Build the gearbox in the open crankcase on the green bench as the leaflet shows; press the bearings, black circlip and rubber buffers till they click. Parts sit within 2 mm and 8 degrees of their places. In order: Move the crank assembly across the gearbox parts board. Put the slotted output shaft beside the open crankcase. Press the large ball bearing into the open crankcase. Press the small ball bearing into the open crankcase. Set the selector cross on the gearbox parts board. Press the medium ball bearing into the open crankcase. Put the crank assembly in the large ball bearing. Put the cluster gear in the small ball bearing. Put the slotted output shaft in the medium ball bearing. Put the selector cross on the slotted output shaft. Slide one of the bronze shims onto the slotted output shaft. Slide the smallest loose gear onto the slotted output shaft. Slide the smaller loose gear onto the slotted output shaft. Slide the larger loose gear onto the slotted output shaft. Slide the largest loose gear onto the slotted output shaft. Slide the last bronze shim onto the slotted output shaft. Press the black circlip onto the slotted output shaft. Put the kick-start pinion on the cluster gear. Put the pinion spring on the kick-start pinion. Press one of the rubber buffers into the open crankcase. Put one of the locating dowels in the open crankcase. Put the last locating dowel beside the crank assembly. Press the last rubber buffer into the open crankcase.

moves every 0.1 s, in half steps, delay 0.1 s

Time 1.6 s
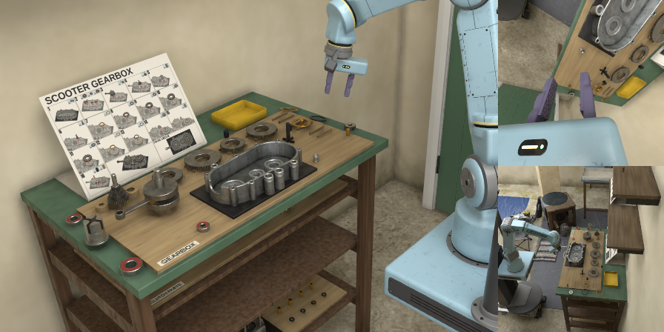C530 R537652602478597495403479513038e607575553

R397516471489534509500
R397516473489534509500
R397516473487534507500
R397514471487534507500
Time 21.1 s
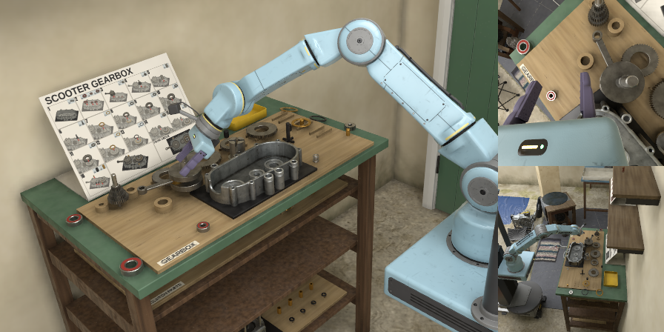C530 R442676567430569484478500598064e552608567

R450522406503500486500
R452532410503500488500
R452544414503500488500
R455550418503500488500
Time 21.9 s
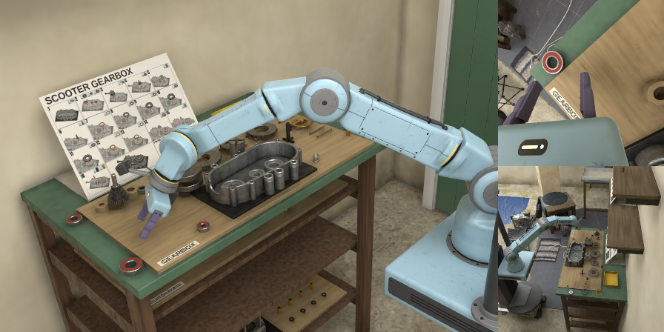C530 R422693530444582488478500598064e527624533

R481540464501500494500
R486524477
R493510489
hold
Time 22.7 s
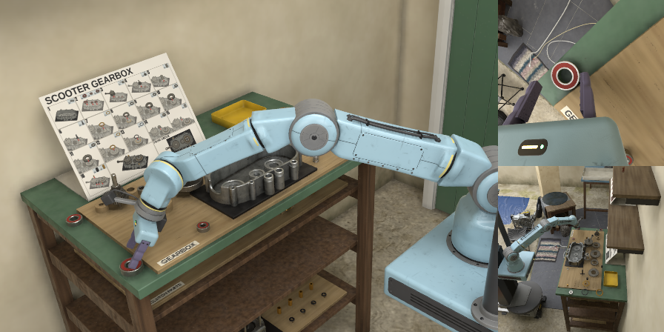C530 R416702521448585489478500598064e521636525

R494528497500502498500
R493528493
R497520490
R499510494
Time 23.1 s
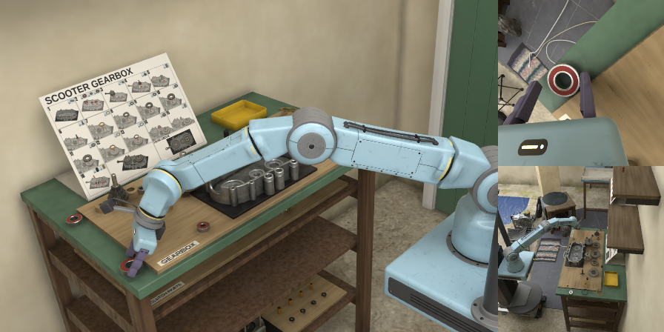C530 R415708519449585489479500598064e520640524

Re501502508
R500500498
hold
hold
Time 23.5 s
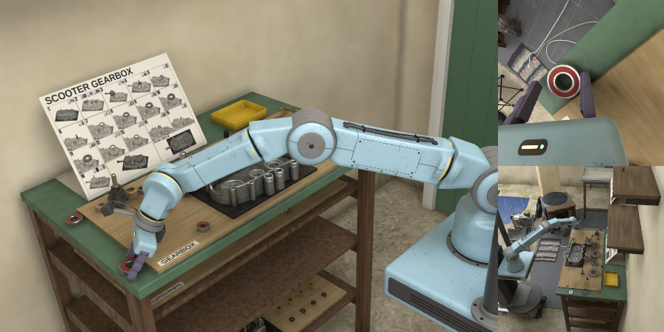C530 R415708519449585489479500598064e520640525

R500500500498500500478
hold
hold
hold
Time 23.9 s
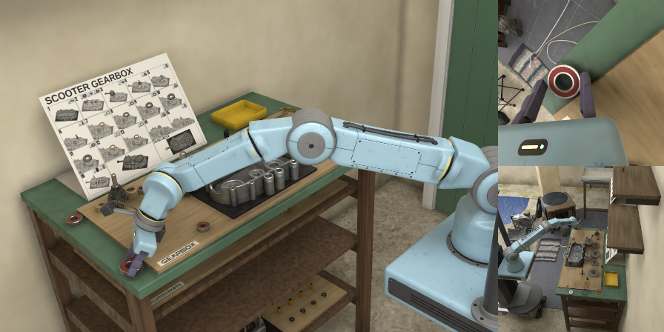C530 R415708519448585488479500598054e520641525

hold
hold
R500496502
R500476502
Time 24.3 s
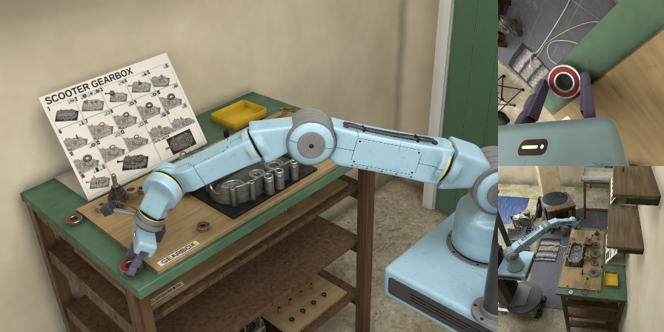C530 R415708519448585488479500598051e520641525

R502450502
R506420505
R513402515
R531406533
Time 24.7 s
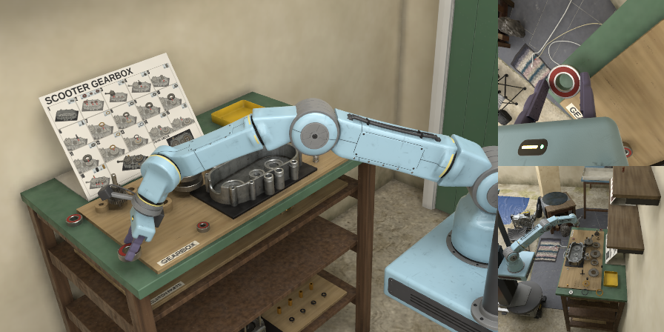C530 R416696520448585488479500598051e522635525

R547422552
R560448569
R569472578
R573488584
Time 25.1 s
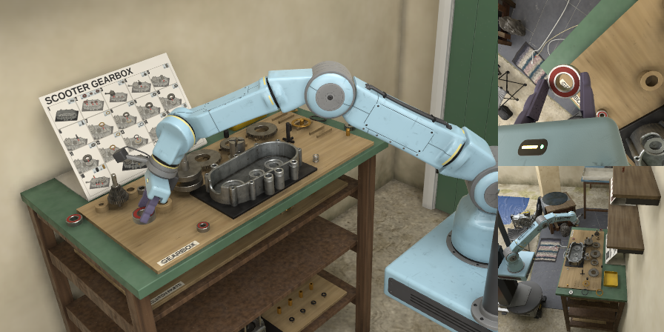C530 R427681532448585488479500598051e531618532

R573496584502498500500
R571500584e554456564
R571500584
R574500586
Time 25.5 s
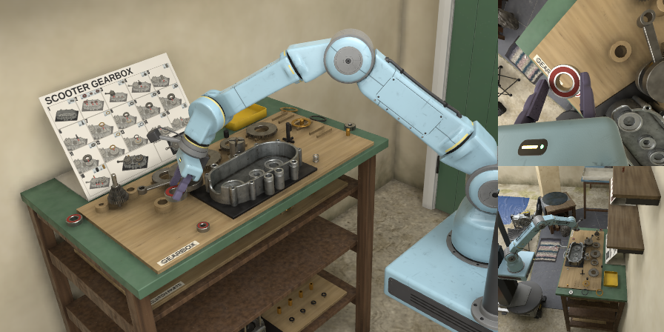C530 R443680551448585489478499598051e543605544

R573500582
R573502584
R571506584
R567522581
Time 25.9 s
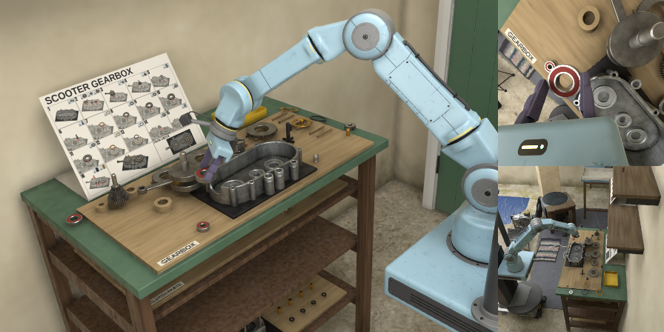C530 R460681569448585488478500598051e555599557

R563540575e537508561
R545558556e523520556
R527564534e506528546
R513556515e497524530
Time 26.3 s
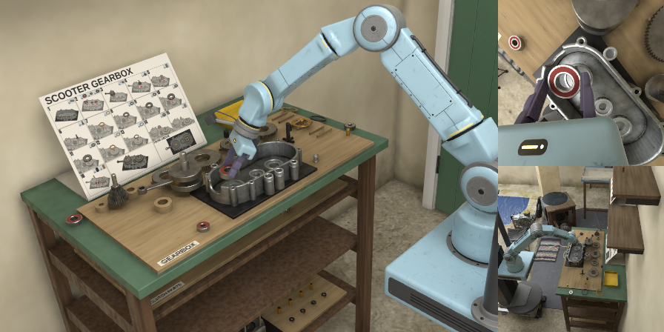C530 R471688583448585488478500598051e563600569

R507538507500502500500e494518519
R502518500
hold
hold
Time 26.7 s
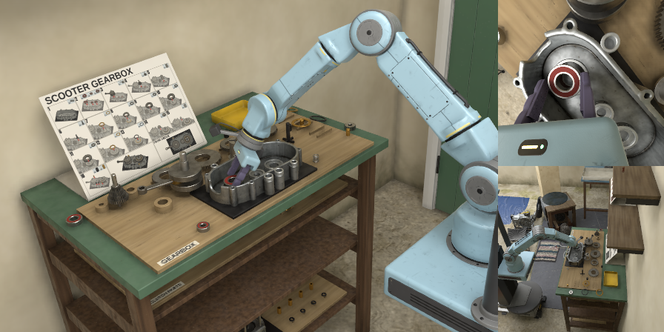C530 R473698585448585489479500598051e562604574

R500500500
hold
R498502504
R497502506
R497506506
R498508502
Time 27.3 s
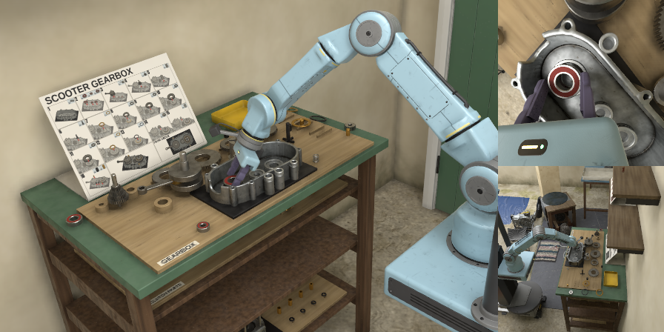C530 R473698585448585489479500598051e562605574

R498508500
R500508500
R500510500
R500512500
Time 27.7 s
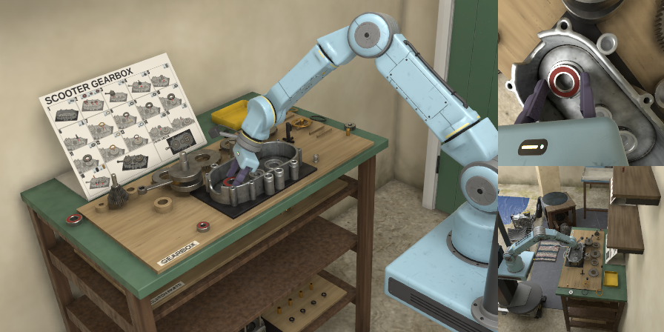C530 R472700586448585489479500598051e561606575

R500514500
R500514500
R498500500500500500500
R500500500
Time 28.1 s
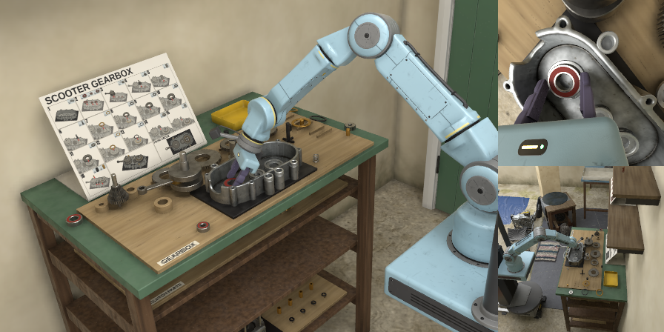C530 R472700586448584488479501598051e561607576

hold
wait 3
R500500500502500500514
R500502500502500500506
hold
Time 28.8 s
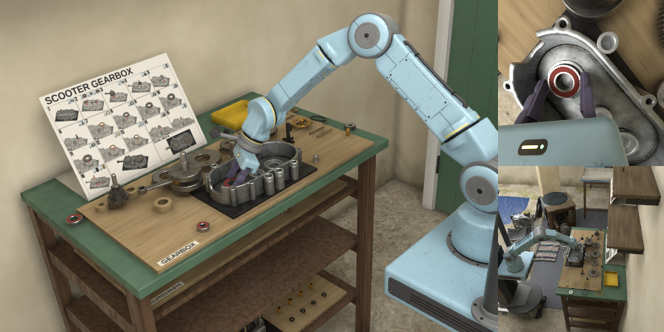C530 R472700586448585488479501598051e561606576

hold
hold
hold
R498498502
R498486502
